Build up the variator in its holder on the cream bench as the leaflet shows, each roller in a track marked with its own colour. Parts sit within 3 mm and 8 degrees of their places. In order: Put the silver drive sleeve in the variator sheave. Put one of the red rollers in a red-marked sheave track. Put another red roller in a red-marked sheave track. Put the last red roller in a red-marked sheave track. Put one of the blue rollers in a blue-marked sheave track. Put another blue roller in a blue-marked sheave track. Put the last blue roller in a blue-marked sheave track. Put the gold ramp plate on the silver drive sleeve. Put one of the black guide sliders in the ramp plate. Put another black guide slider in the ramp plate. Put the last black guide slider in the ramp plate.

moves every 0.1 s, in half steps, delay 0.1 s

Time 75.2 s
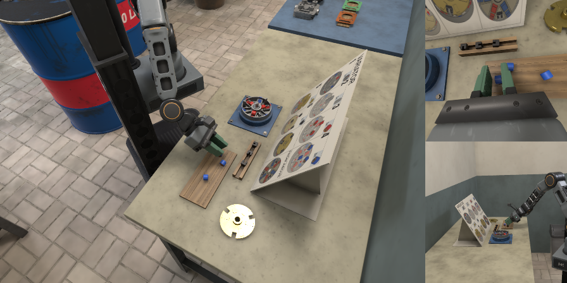C553 R501667366573559466457500410021e452581446

R501506502500498500500
hold
R498500501
R498500501500500500479
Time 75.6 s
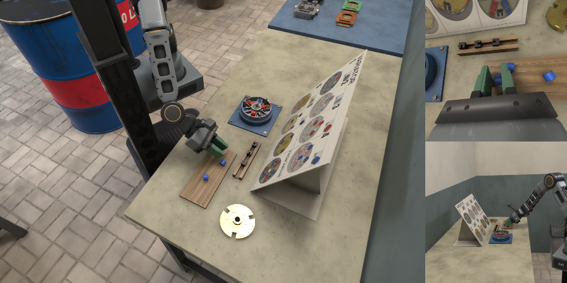C553 R501669366573559466458500409021e452582445

R500500500
hold
hold
hold
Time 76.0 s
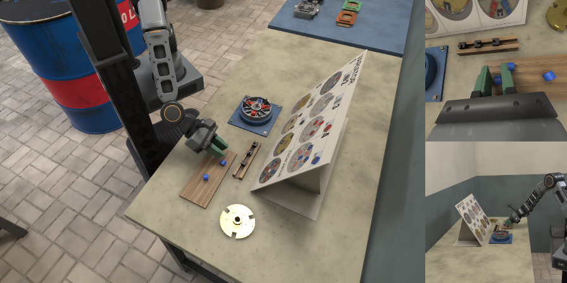C553 R501669366573559466458500409018e452582445

hold
hold
hold
R500492500
R500484500
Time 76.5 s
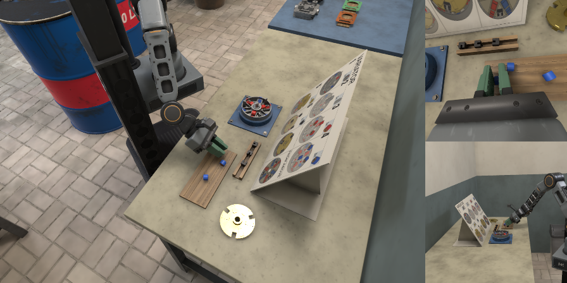C553 R501669366573559466458500409013e452582445

R500474500
R501468502
R508456516500496500500
R519446536500488500500
